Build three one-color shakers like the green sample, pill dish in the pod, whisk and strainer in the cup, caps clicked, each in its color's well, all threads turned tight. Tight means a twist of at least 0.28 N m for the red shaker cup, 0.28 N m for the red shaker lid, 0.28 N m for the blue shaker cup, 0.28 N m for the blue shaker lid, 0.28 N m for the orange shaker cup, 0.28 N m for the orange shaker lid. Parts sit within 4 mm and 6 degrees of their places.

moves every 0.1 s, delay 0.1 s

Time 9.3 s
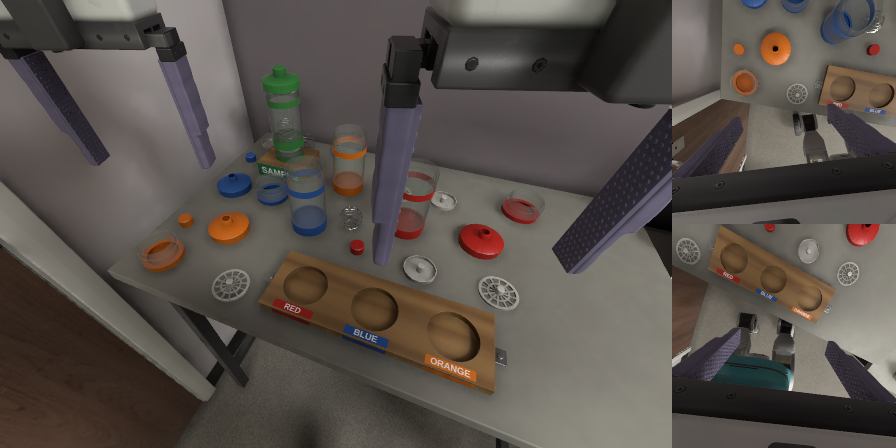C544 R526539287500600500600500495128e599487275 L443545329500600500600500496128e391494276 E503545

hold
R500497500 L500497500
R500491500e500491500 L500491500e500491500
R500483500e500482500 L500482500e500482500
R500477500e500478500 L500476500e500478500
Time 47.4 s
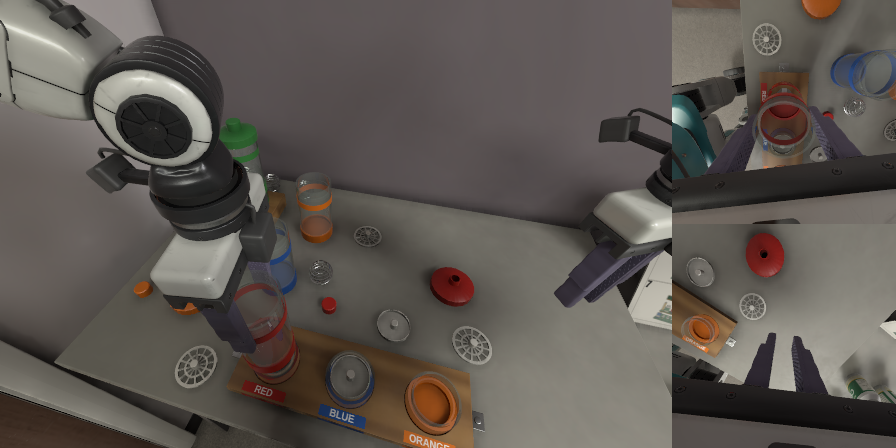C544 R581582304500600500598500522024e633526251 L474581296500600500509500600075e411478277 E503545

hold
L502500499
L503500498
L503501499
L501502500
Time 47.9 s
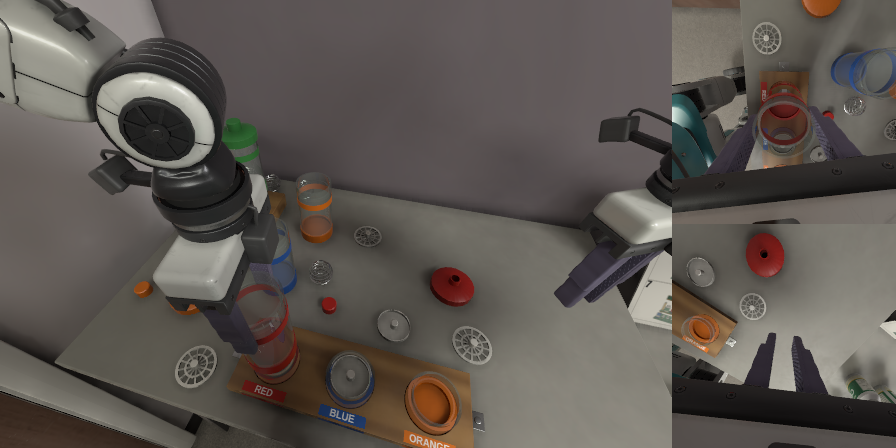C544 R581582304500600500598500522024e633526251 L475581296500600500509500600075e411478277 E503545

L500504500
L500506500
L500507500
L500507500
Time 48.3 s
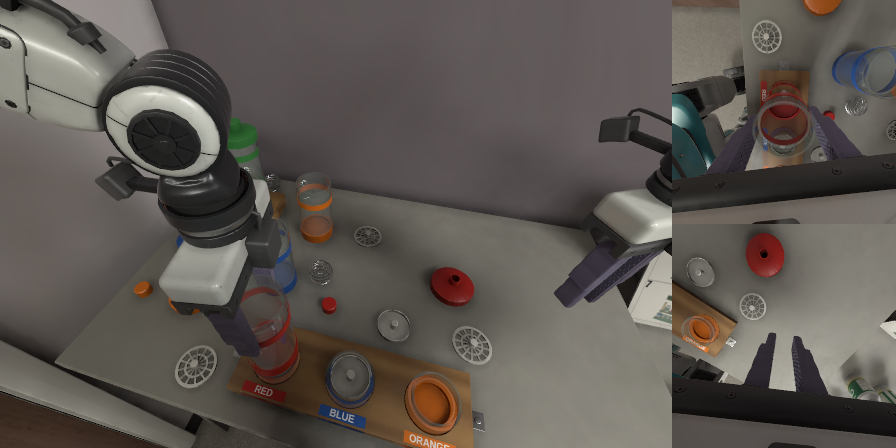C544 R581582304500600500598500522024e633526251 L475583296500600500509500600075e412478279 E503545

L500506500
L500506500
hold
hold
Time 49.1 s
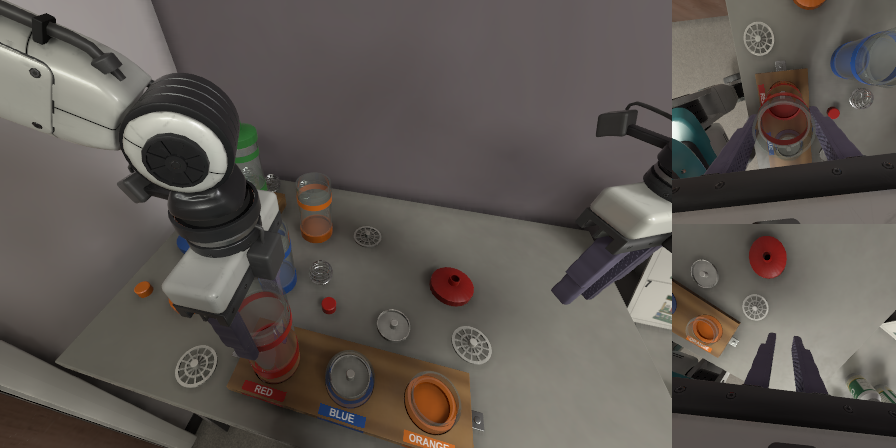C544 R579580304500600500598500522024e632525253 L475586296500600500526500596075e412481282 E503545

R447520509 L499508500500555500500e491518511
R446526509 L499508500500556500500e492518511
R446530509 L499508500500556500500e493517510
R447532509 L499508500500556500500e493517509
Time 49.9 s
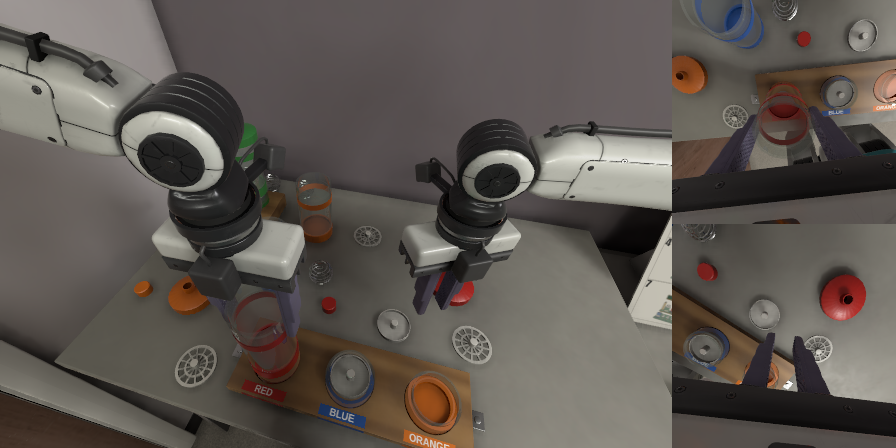C544 R533605311501600499598499522027e602531291 L475586296500600500591500459075e405495289 E503545

R483530503 L499508500500557500500e495515506
R494520502 L499508500500557500500e495514506
R500510501 L499508500500556499500e495514505
R500503501 L499508500500556500500e496515506
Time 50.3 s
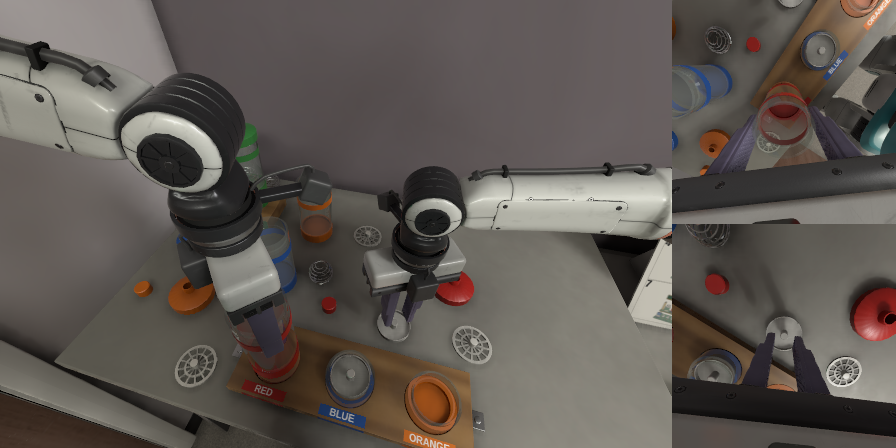C544 R527615312501600500598499522027e598535293 L476586296500600500540500408075e404498290 E503545

L499508500500556500500e496514505
L498508500500556499500e495513503
L499508500500556500500e498513505
R500500501 L499509500500556500500e498513505
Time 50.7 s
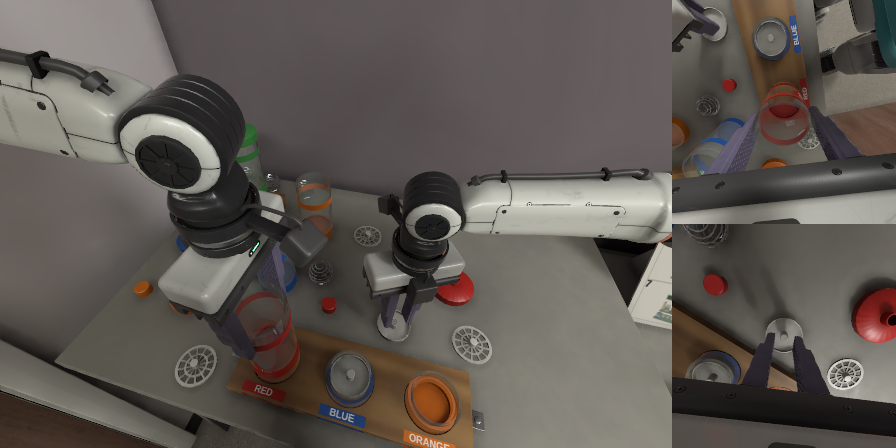C544 R527616312500600500598500522027e598535293 L475586296500600500459500409075e402503292 E503545

L499508500500556500500e497513504
L499509500500556500500e498513504
L499509500500556500500e497512503
L499509500500556500500e497512503
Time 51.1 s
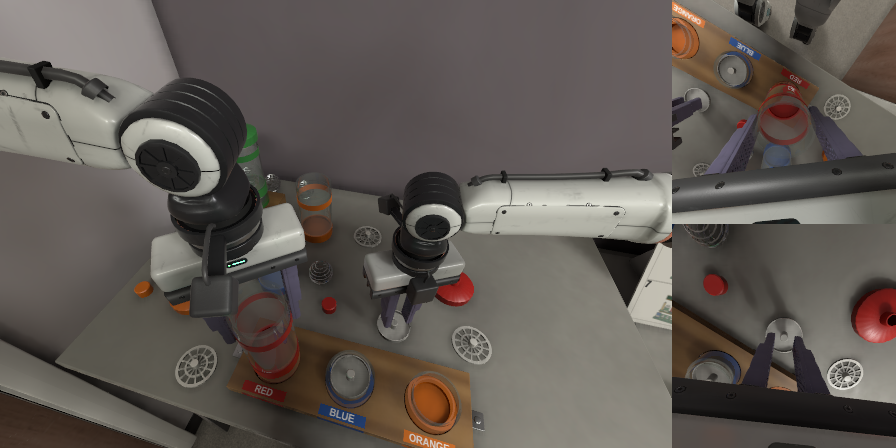C544 R527616312500600500598500522027e598536293 L476587296500600500405500470075e402507293 E503545

L499509500500557500500e497512503
L499509500500557500500e498512503
L499509500500556500500e498512503
L499508500500554500500e499512503
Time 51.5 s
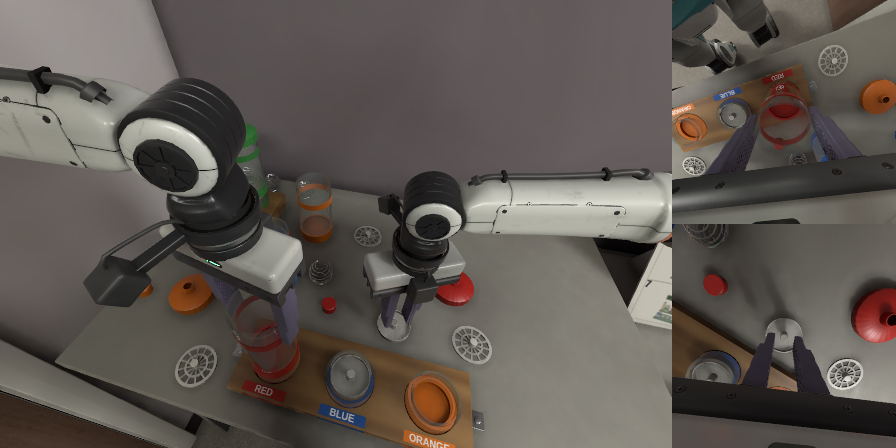C544 R527616312500600500598500522027e598535293 L476587296500600500420500560075e401511294 E503545

L499506500500548500500e499508502
L499504500500539500521e499506501
L499502500500522500500e499503500
L499501500500508500500
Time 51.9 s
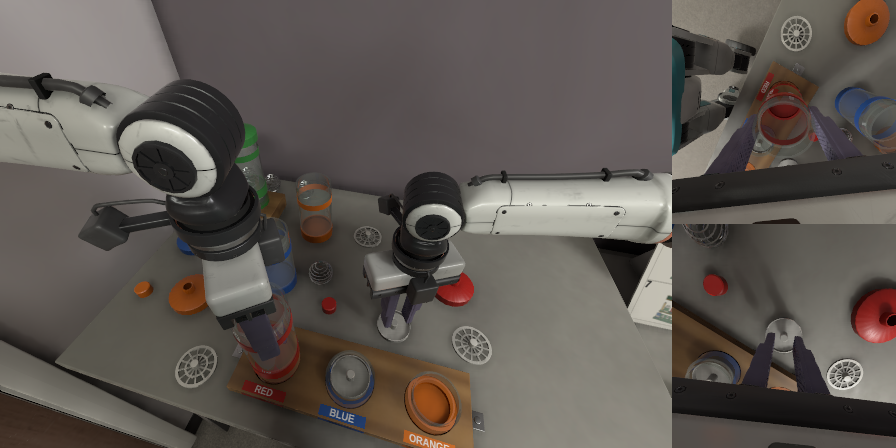C544 R527616312500600500598500522027e598535293 L475587296500600500471500596079e400514294 E503545

hold
L500499500
hold
hold
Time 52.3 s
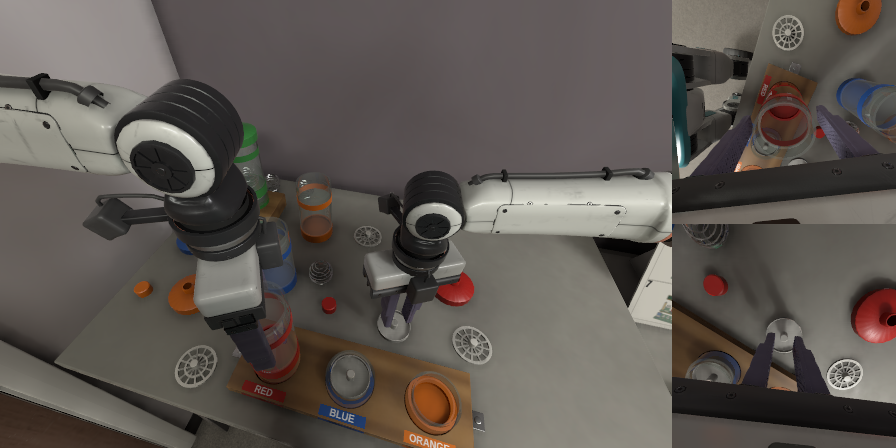C544 R527616312500600500598500522027e598535293 L475587296500600500474500597096e400513294 E503545

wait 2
R500507500
R500513500
R500514500
R500511500
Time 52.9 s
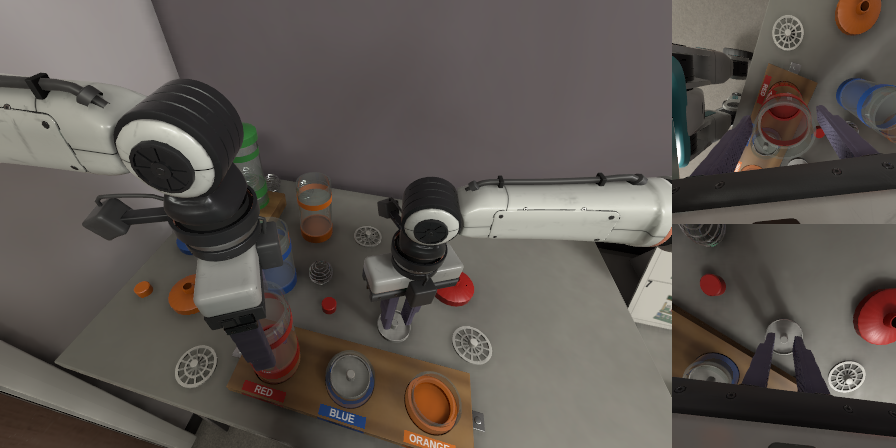C544 R527619312501600500598500522027e598537293 L475587296500600500474500597096e400513294 E503545

R500507499
hold
hold
R500500501500500500472
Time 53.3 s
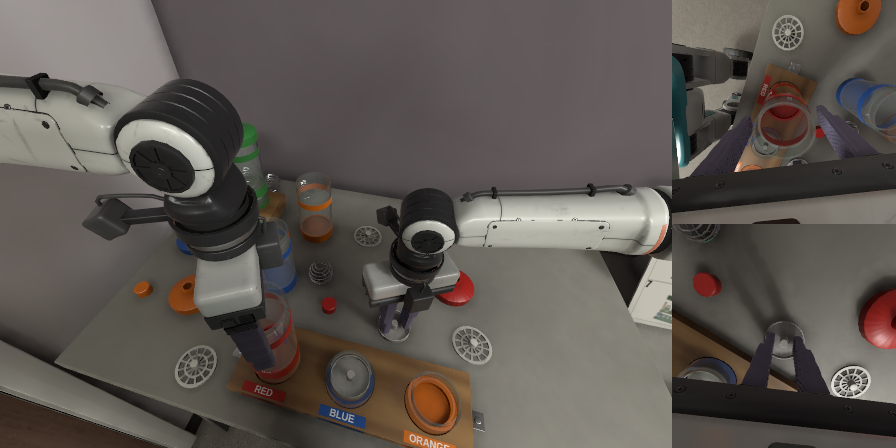C544 R527622312500600500598500522027e598539293 L475587296500600500474500597096e400513294 E503545

hold
hold
R500501500
hold
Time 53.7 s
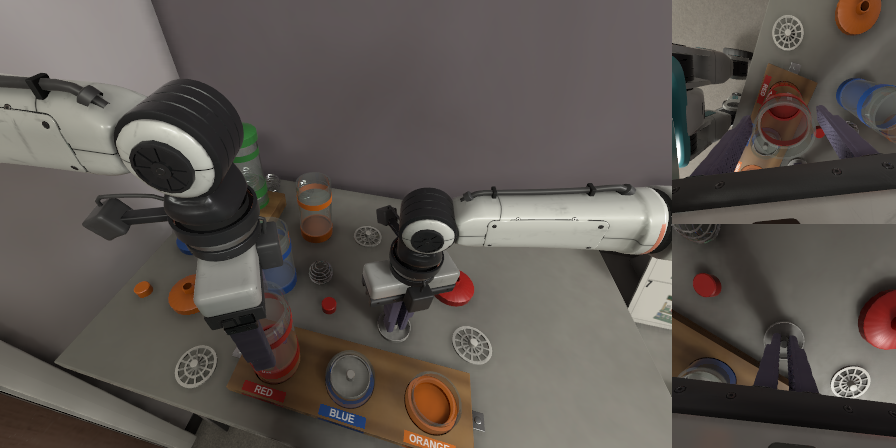C544 R527622312500600500598500522011e597539293 L475587296500600500474500597096e400513294 E503545

hold
R500493500500499500500 L500490500
R500482499500497500500 L500479500
R501468494500492500500e506481498 L500467500500496500500
R504459486500487500500e509475495 L499461503500490501504e501489497
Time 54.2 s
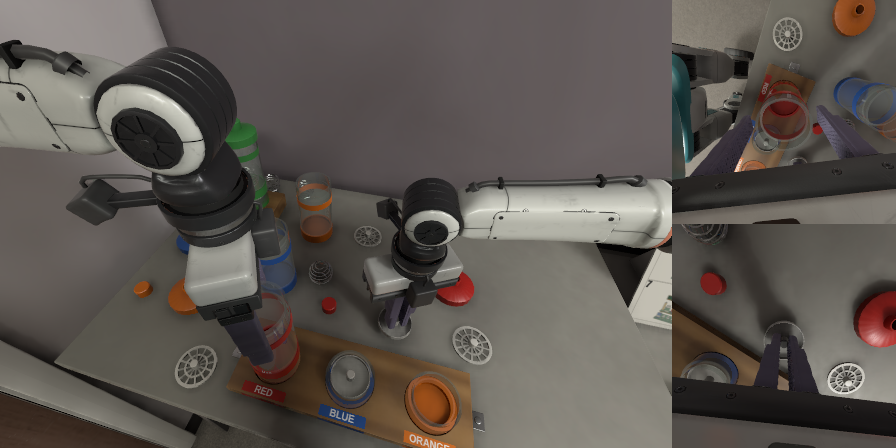C545 R527617311500600500597500525011e598537293 L475581296500600500474500596096e400512293 E503545

R508461471500483500500e515477491 L498467512500474501500e501481493
R513469456499481500500 L497478522499458500500e501481492
R515478448499480500500 L497488529500450500500e501487495
R515488447499480499500 L496497530500448500500e501492497
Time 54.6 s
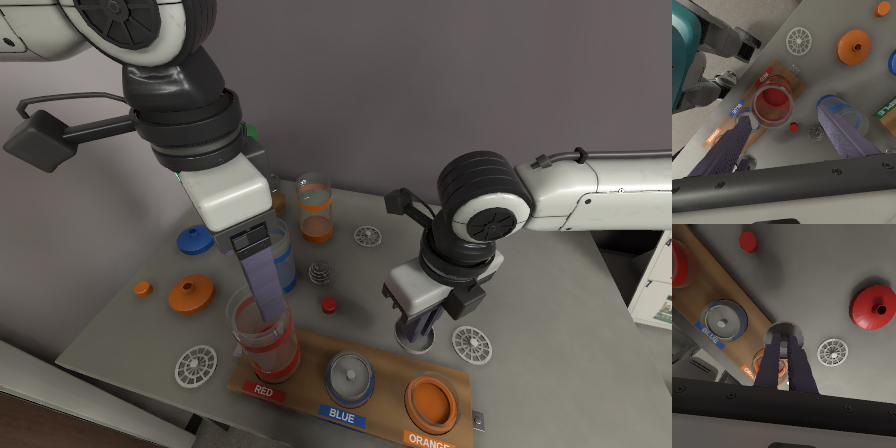C544 R532600294500600501585500553011e607526287 L474568304500600500426500567100e400503290 E503545

R512503456499484499500 L496501530500448500500e503494499
R509516469498489500500 L496503529501448500500e504495500
R505520484498494500500 L496504528501448501500e506495501
R501516494 L496505527500448501500e506495501
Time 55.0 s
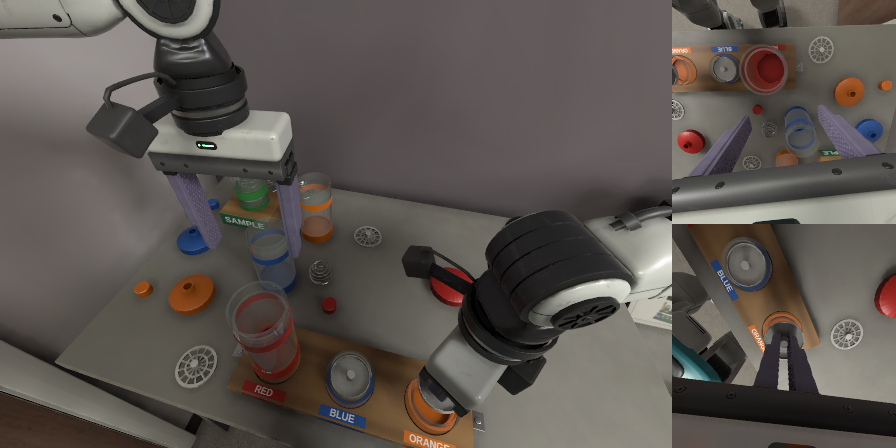C544 R536604280500600500574500567011e611529284 L472569317500600500400500494100e402501290 E503545

R500509499 L496506527500447500500e507496502
L496507527501447500500e507497503
L496510528501448500500e508498504
L496513528501449500500e510500505
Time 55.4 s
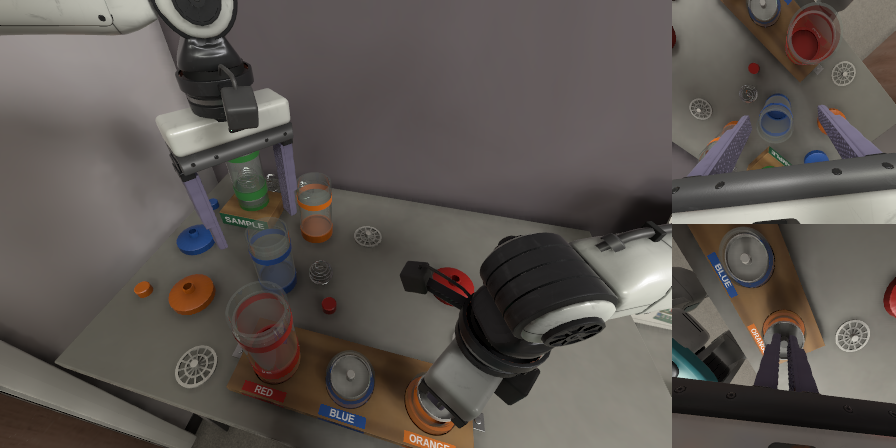C544 R536607280500600500574500567011e611530284 L471572327500600499428500431100e404500291 E503545

L497518524501452500500e510502506
L497522519500457500500e508504506
L498521511500471500500
L499517504501486500500
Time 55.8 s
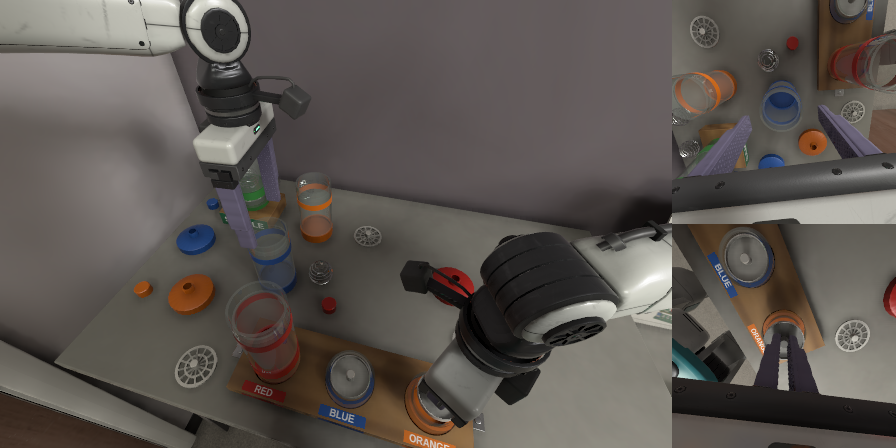C544 R536606280500600500574500567011e611530284 L469580337500600499488499401100e408500294 E503545

L500509501501495500500
hold
hold
hold
R499501500 L500507500
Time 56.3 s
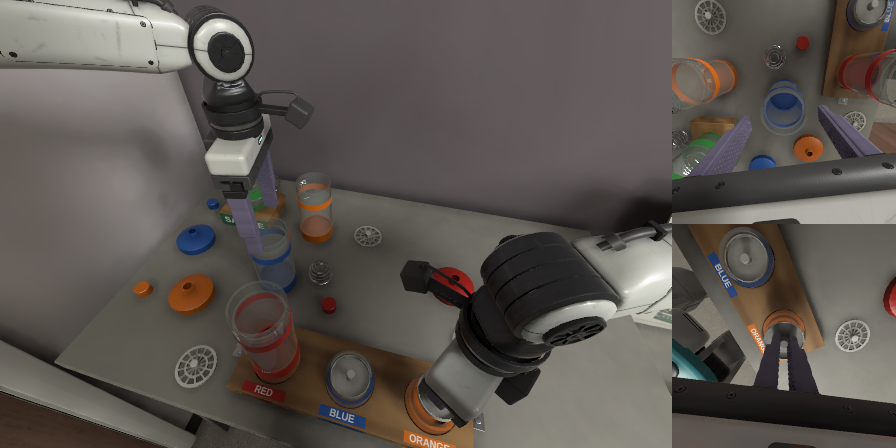C544 R536606280500600500574500567011e611530284 L469583338500600500496500400100e409502294 E503545

R499502500 L500515500
R499504500 L500525500
R500505500 L500530500
R500507500 L500526499
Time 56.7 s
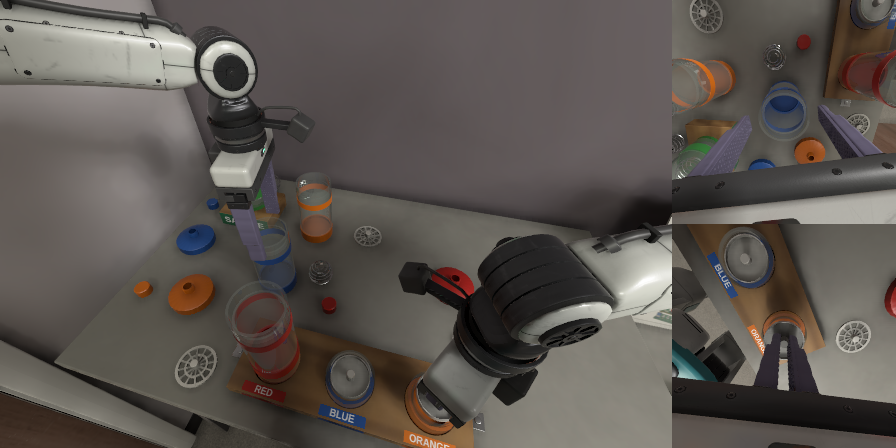C544 R536608280500600500574500567011e610531284 L469591338500600500496500400100e409507297 E503545

R500508500 L500516500500500500463e503504503
R500509500 L501507500
R500509500 L501502500
R500509500 L500501500
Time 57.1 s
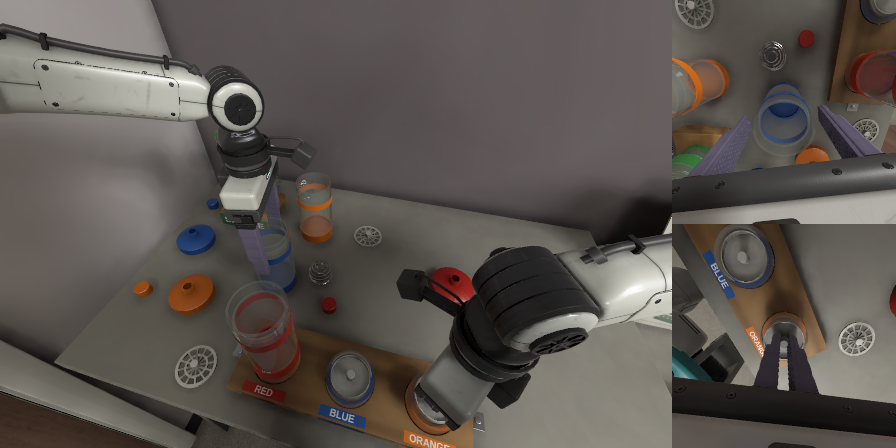C544 R536611280500600500574500567011e610533285 L469597338500600500496500400100e409508297 E503545

R500508500
R500505500
hold
hold
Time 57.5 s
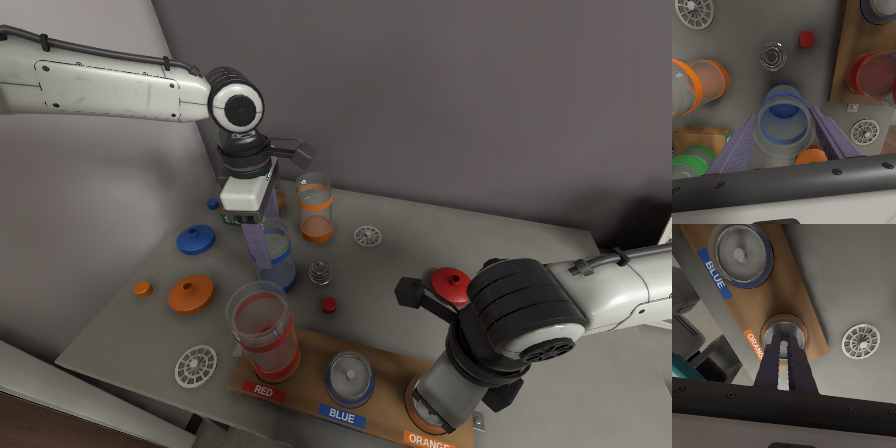C544 R536614280500600500574500567011e610535285 L469597338500600500495500400075e409508297 E503545

R500501500500500500513
R500500501
hold
R500499500
R500497500
R500494500
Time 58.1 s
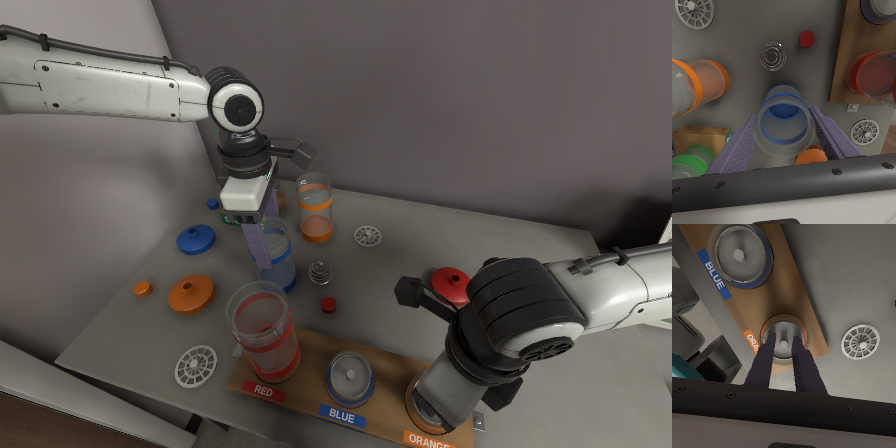C544 R536614280500600500574500567024e610535285 L469597337500600500495500400075e409508297 E503545

R500488500
R501480503 L500499500
R504469517 L500492500500496500500
R507462534 L500481500500489500500
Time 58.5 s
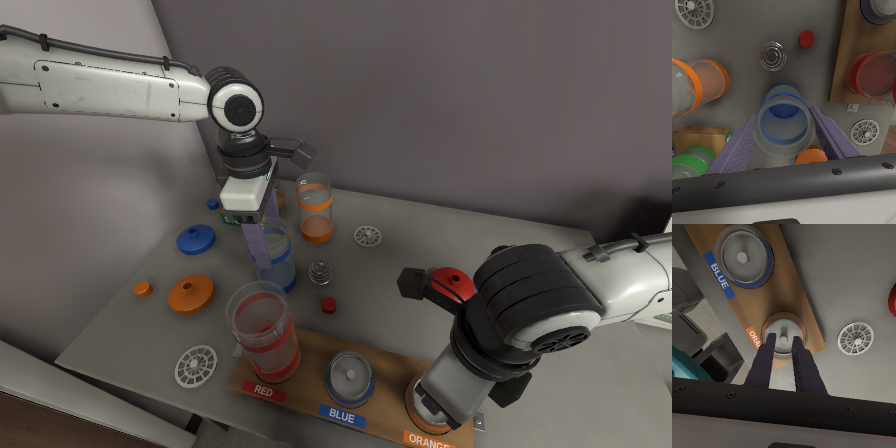C544 R536608281500600500574500567024e610532284 L469597337500600500496500400075e409508297 E503545

R509462546500499500500 L501466500500475500500
R511466552e501483497 L502456499500461501500e504474490
R512470556e497486501 L512458494500454500500e512471491
R512473558e492489505 L524468489500452500500e519474494
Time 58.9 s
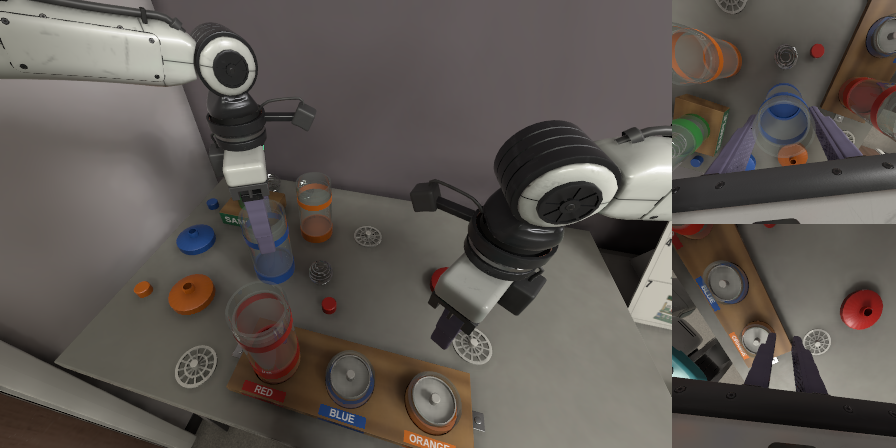C545 R540592299500600499574500568024e613524281 L469584337500600500532500405075e410501294 E503545

R512476559 L531480486499451500500e525478497
R512479560 L534488484499451500500e529480497
R511486557 L535493482500451500500e530481496
R510494550 L534495481500451500500e530481494
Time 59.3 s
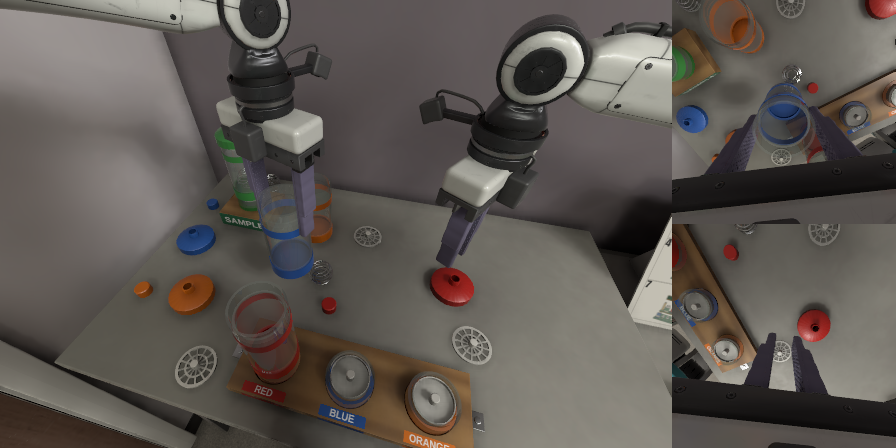C544 R545581325500600499573501568024e608520285 L482574332500600500587500451075e420490292 E503545

R508504534 L531497478500451499500e528481491
R504511517 L528497475500450499500e520487493
R501509506 L524496470500450500500
L520496466500451500500e514485488
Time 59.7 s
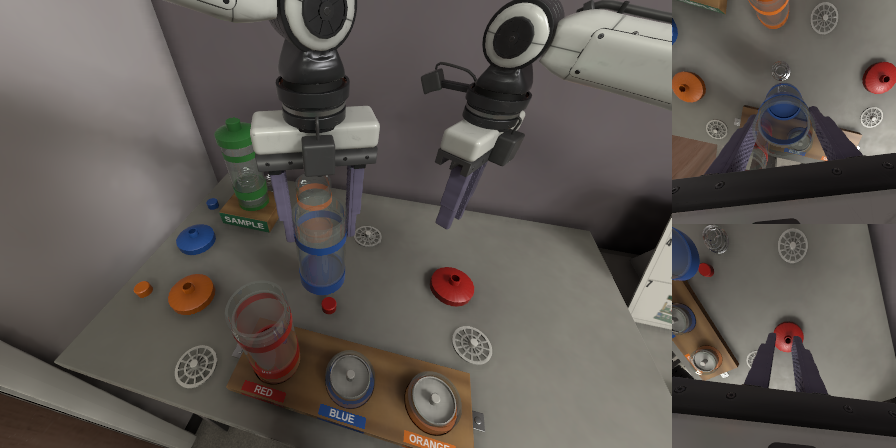C545 R548581340500600499574501568024e602520289 L496572322500600500597500524075e432483289 E503545

R500501500 L514496463500451499500e509484485
L510496460500451499500e509479478
L507498457500450500500e513474471
L505503455499451500500e516475467
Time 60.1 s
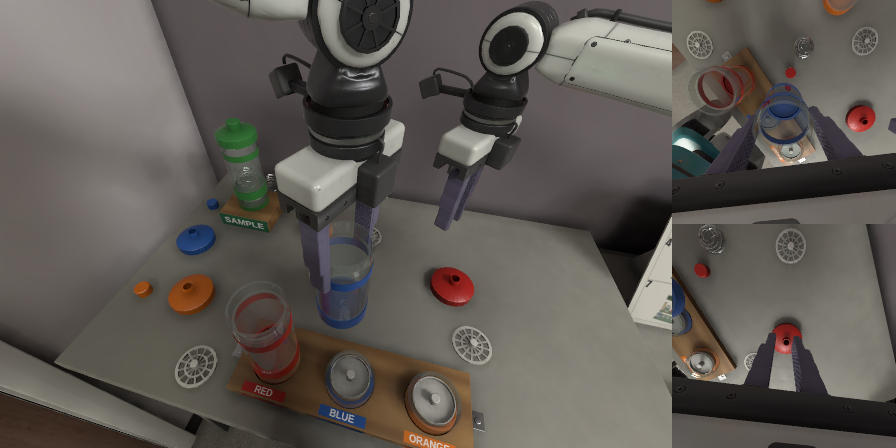C545 R548582340500600500574500568024e602520289 L503571306500600501556500583075e438474282 E503545

L503513460499455500500e519480470
L502523469500462500500e522487477
L501523483500476500500e519495489
L501517495500490499500e512500498
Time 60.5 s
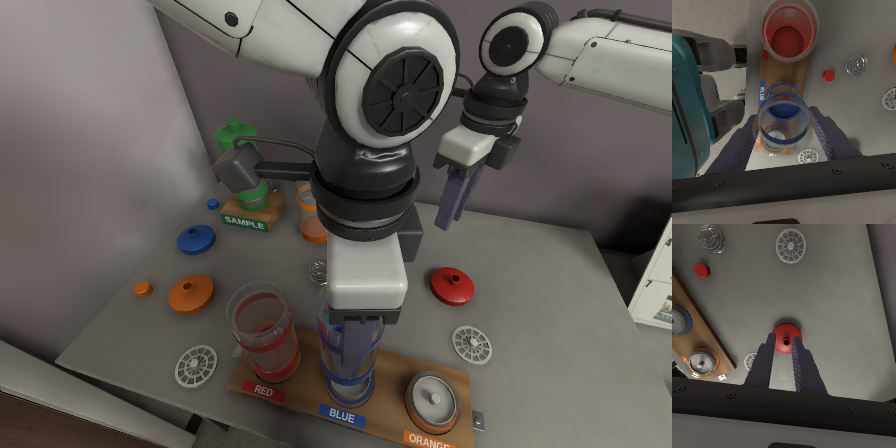C544 R548582340500600500574500568024e602520289 L504578288499600500487499599075e449465268 E503545

L500509500e506501501
Le502501500
hold
hold
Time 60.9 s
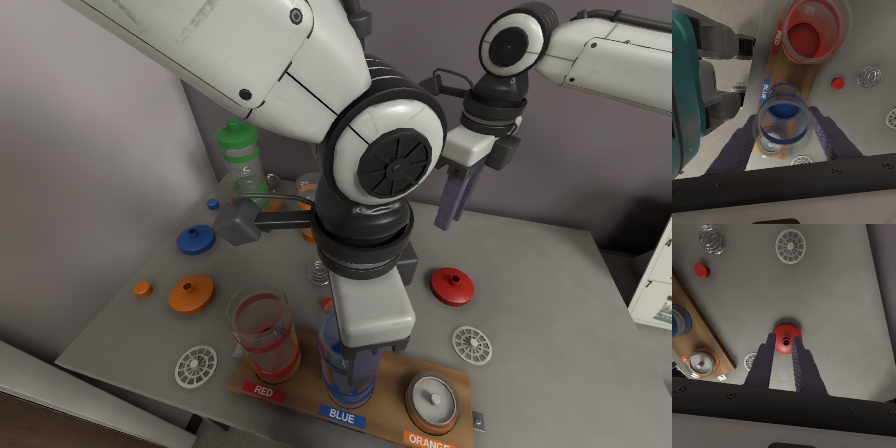C545 R548583340500600500574500568024e602521289 L504581288500600500483500598075e450466268 E503545

L502499500
L503500500
L502501499
L501502500
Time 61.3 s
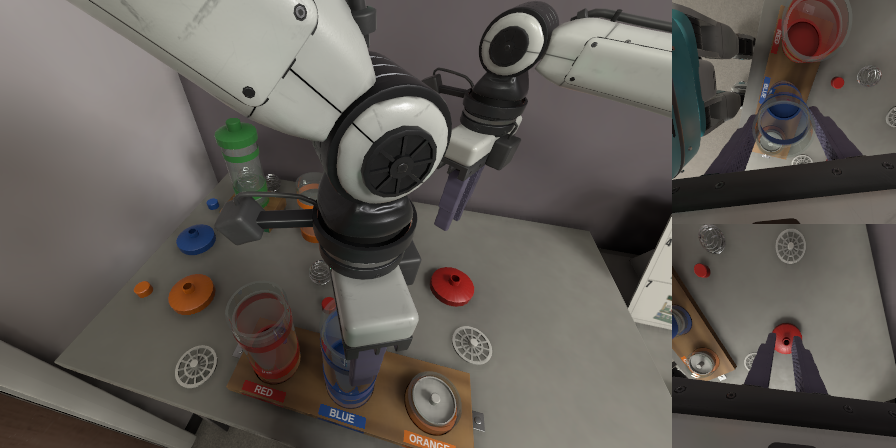C544 R548582340500600500574500568024e602520289 L505581288500600500483500599075e450466268 E503545

L500504500
L500506500
L500507500
L500507500
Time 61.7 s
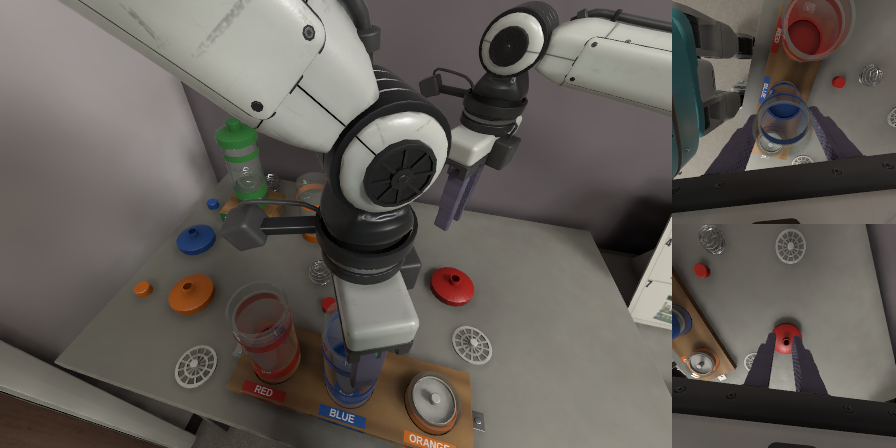C544 R548582340500600500574500568024e602520289 L505583288500600500483500599075e451466269 E503545

L500506500e506501500
L499505500e506501499
L500503500e504501500
Le502501500
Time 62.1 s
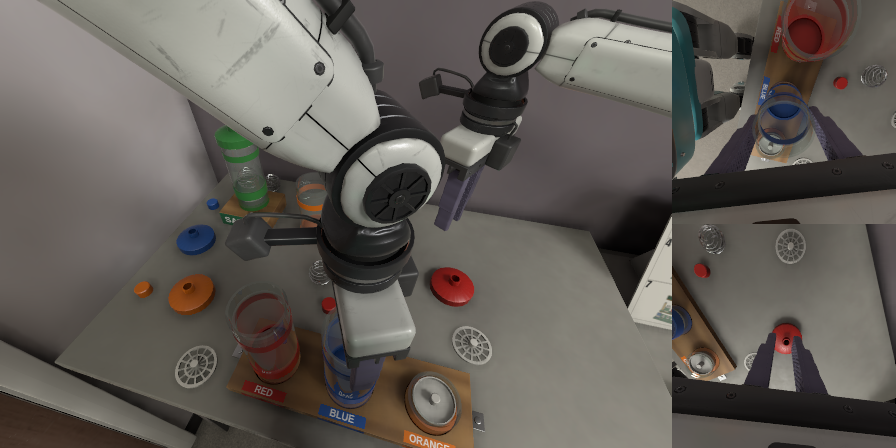C544 R548582340500600500574500568024e602520289 L505586288500600500483500599075e454467269 E503545

L500501500500500500500
hold
L500501500500501500500
L500504500500508500500
L499506500500517500500
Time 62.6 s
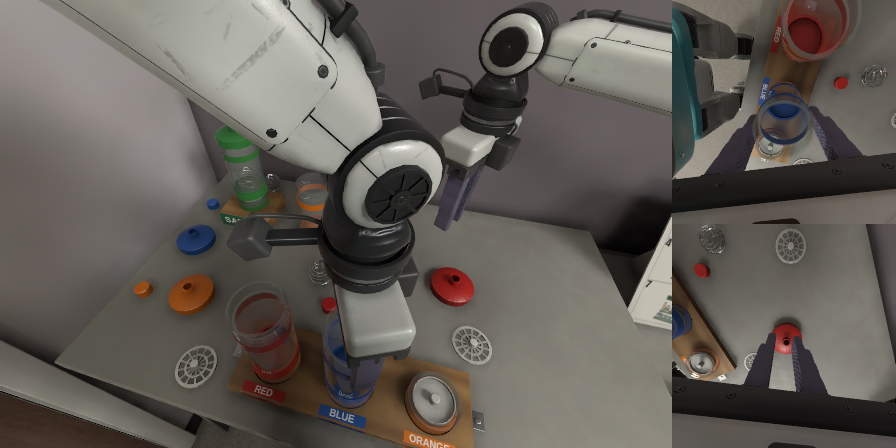C544 R548582340500600500574500568024e602521289 L505586288500600500483500599075e454467269 E503545

L499505500500523500500
L499503500500523500521
L499501500500515500500
L499500500500506500500
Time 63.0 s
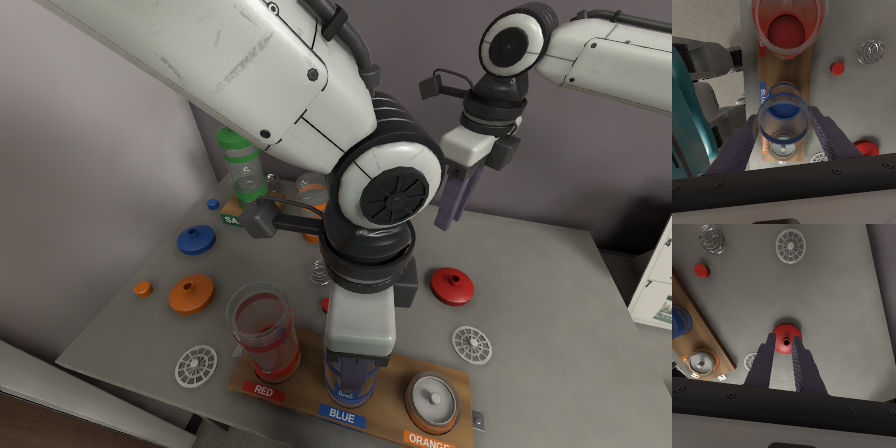C544 R548583340500600500574500568024e602521289 L505586288500600500515500599075e450469274 E503545

hold
hold
hold
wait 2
L500489500
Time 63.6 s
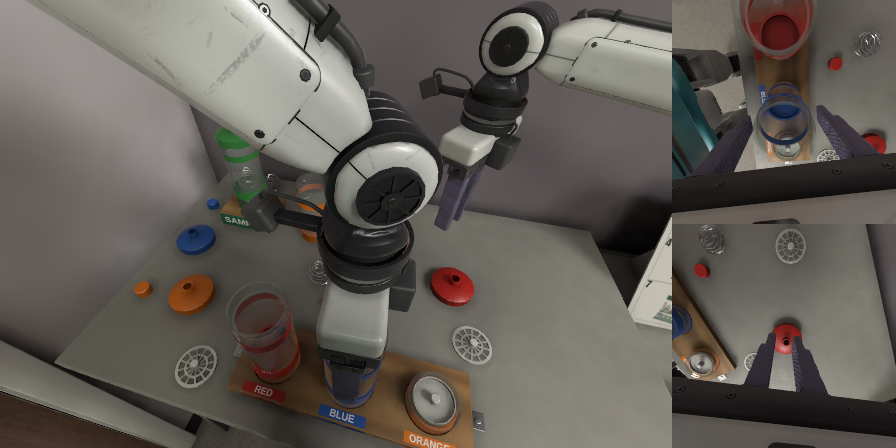C544 R548582340500600500574500568024e602521289 L505586288500600500518500598096e450469274 E503545

R499499500 L500478500
R496492502501500501500 L498467501500502500500
R489485506502500502540 L491462506499505500500e469499500
R473482515504500503540 L474469518499510500500e456505507
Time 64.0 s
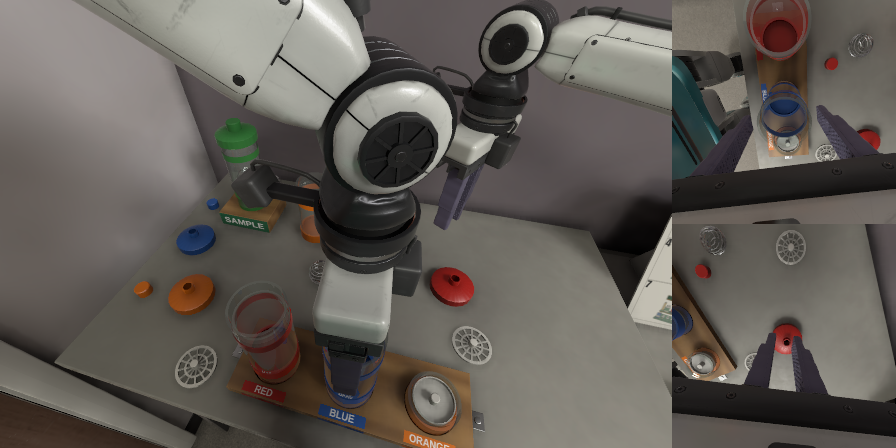C544 R547580341499600501574500568024e601519290 L504575288500600500520500598096e441467272 E503545

R456482525506500505540 L456483529500516500500e445515515
R445486531508500507540 L445495536500521500500e439525518
R442491532509500508539 L443503538500524501500
R442495532510500509500 L444507538500526501500
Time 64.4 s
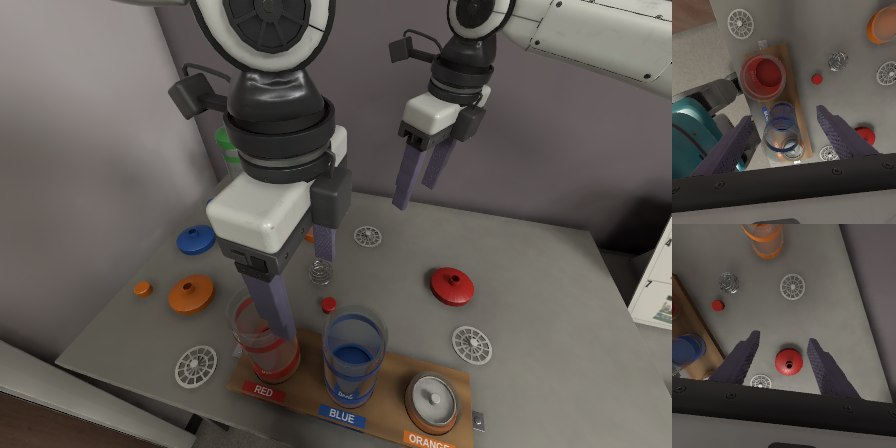C545 R527573352491599510574500568089e587517296 L485568301501600500545500590096e416476278 E503545

R442498533510500509500 L444508537500526501500
R441501534510500509500e462505510 L444511537500526501500
R442505533510500508500e460506508 L445515537501525501500e462535501
R449512529509501507500e464512506 L449519534501521501500
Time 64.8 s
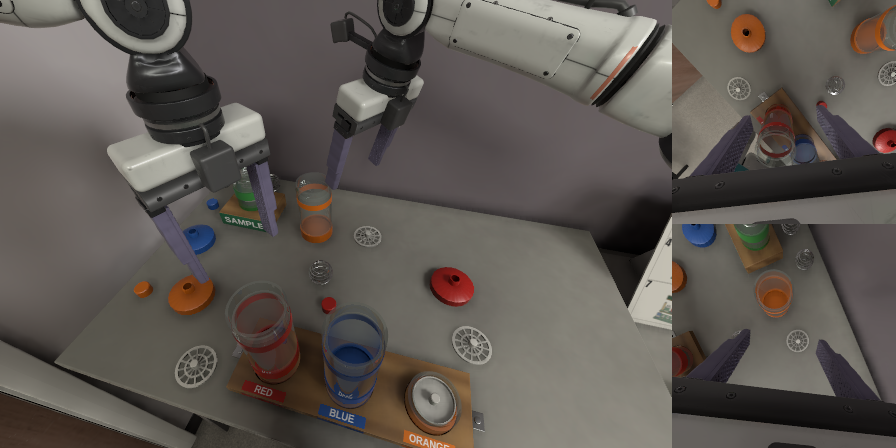C545 R501573366478595523573500568099e569520301 L461572317501600499575500566096e396491279 E503545

R458519524507500506500e469515504 L457522529501517501500e477530501
R476519515505500504500 L473521519501512501500e485526504
R492517506 L487517510500507501500e493516504
R500510501 L496510504e499507503
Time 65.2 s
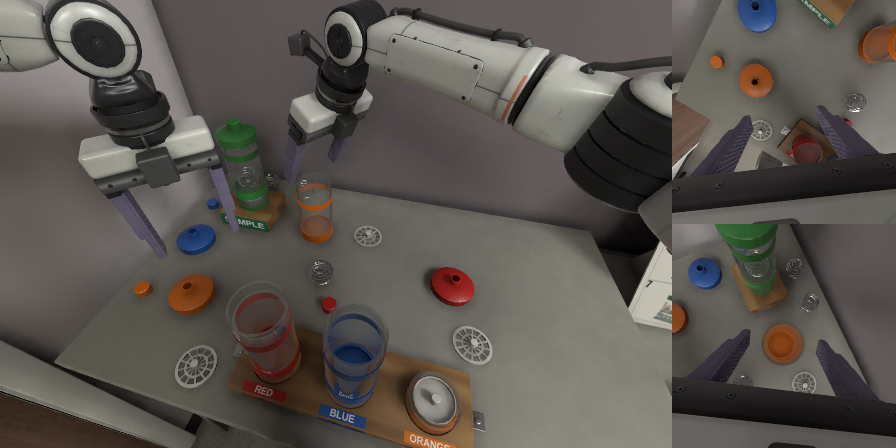C545 R486580374472591531574500568099e560525302 L445581327501600499588500547096e389502279 E503545

R501504500
hold
hold
R501508500
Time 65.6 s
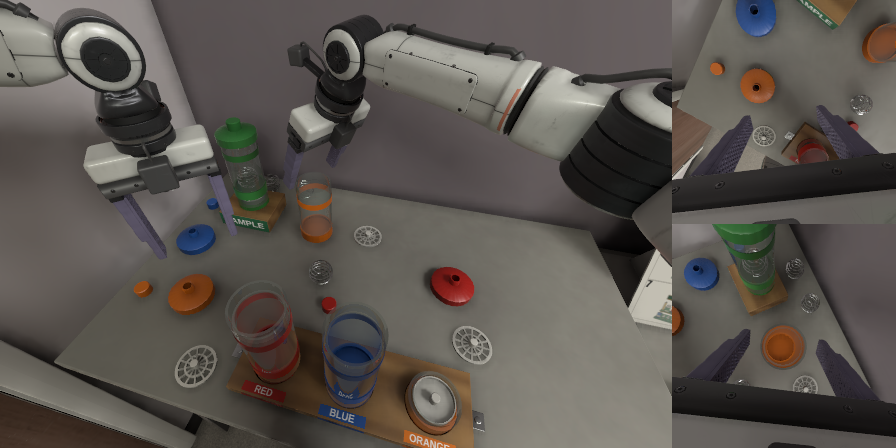C544 R486581374472591531574500567099e560525302 L445582328500600499589500546096e389502280 E503545

R501516500
R501526501
R500531501
R500526500
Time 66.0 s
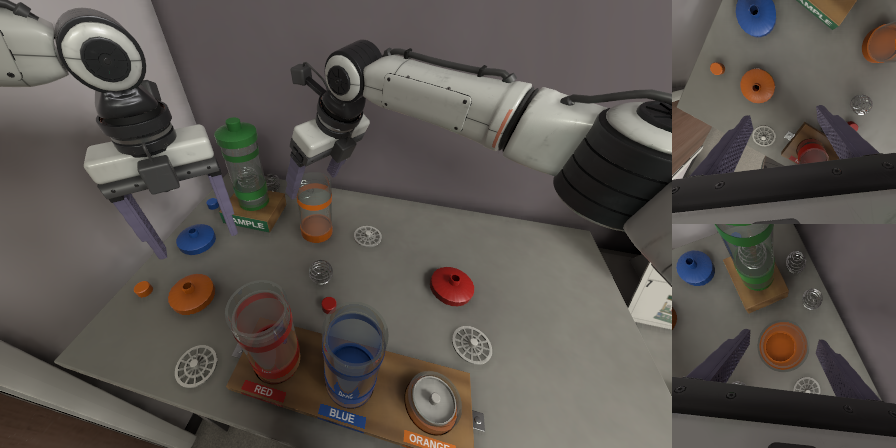C544 R487590374472591531574500568099e561529302 L445582328500600499589500546096e389502280 E503545

R500516500
R500507500
hold
hold
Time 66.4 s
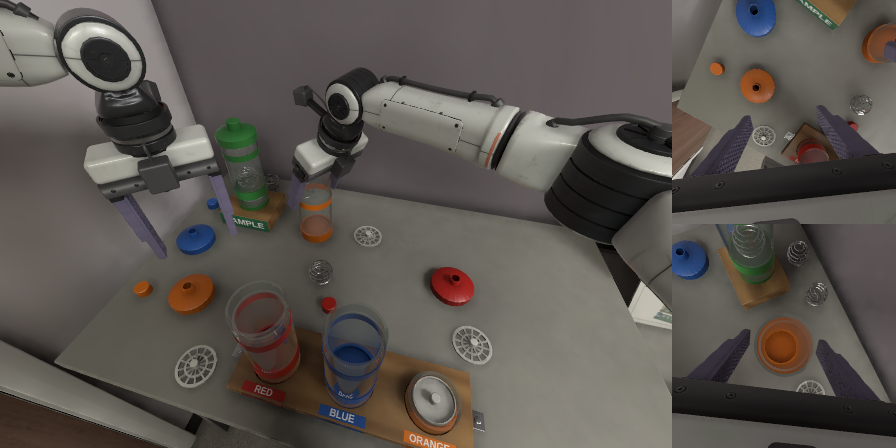C544 R487596374472591531574500568099e561533303 L445582328500600499589500546096e389502280 E503545

R500500500500500500463
hold
hold
R500501500
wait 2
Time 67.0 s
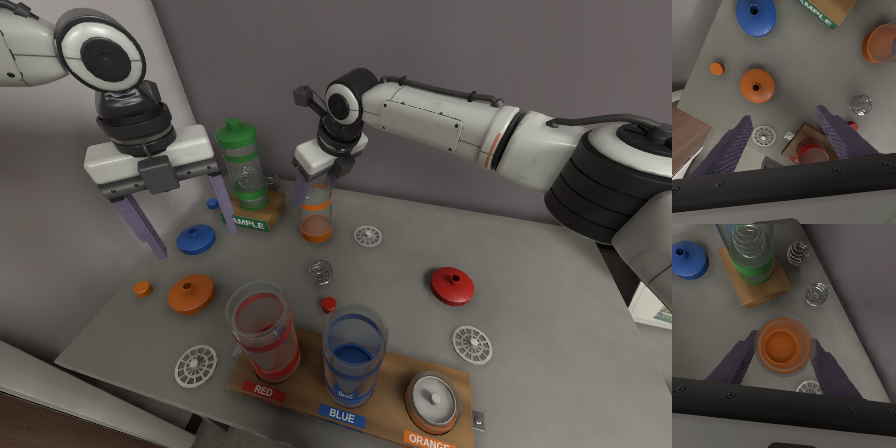C544 R486596374472591531574500568074e561533303 L445582328500600499589500546096e389502280 E503545

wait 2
R502492498500498500500
R505482494500496500500
R517473483500491501500e531485498
R530471469500486500500e549484494
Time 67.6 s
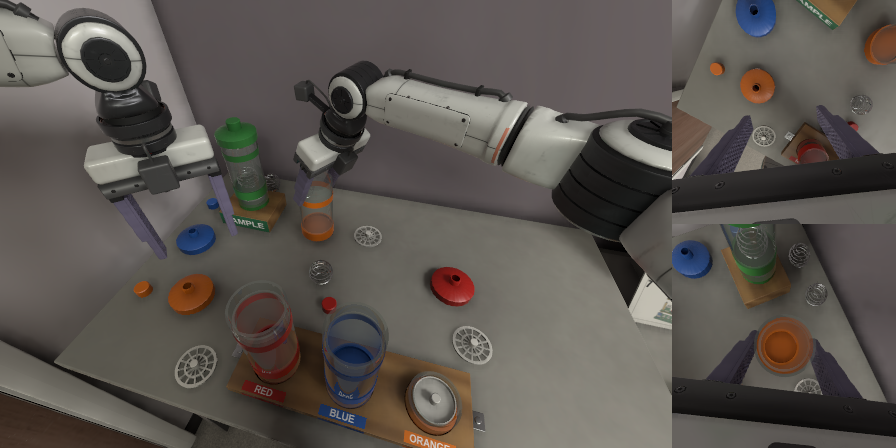C545 R487592373471591531572500570074e563532302 L445582328500600499589500546096e389502280 E503545

R540475460500482500500e559490488
R543482455499479500500e560497482
R544486452499477500500e558500477
R542488449499476500500e551502475
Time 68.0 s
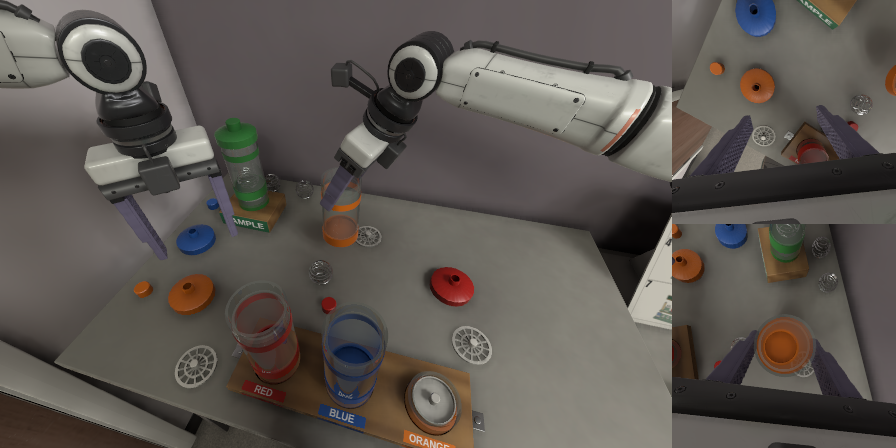C544 R503582357464590523552499585074e588527297 L445582328500600499589500546096e388502280 E503545

R539489446499475500500e545502473
R535489442499475500500
R529488439499475499500
R524489436499474499500
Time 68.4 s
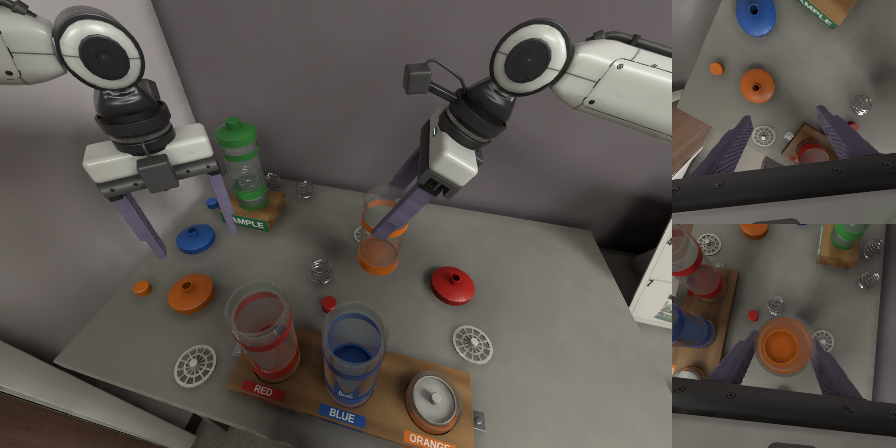C545 R520576334458590509519499598074e609528285 L445582328500600499589500546096e388502279 E503545

R519490435499475499500e524498475
R515490434498476500500e520497477
R513492433498477500500e519499477
R511496434499479500500
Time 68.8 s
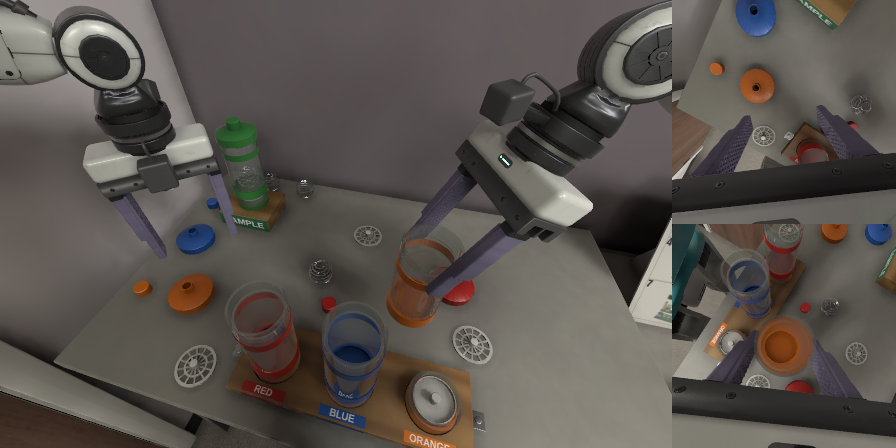C544 R530572303459591492478499598074e622528271 L445582328500600499589500546096e388502280 E503545

R509507442499482500500
R507517453499485500500
R504519473499491500500 L500500500
R502517491
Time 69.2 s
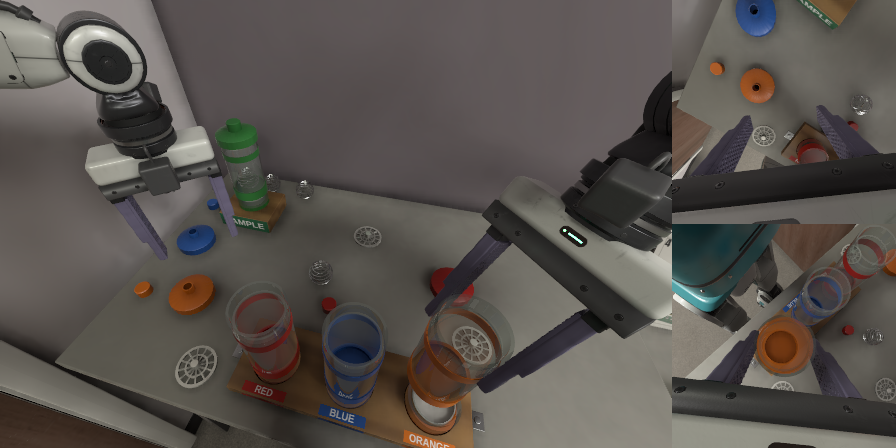C544 R533575282462591483456499590074e627531265 L445583328500600499589500546096e389502280 E503545

R500510499
hold
R500500500
hold
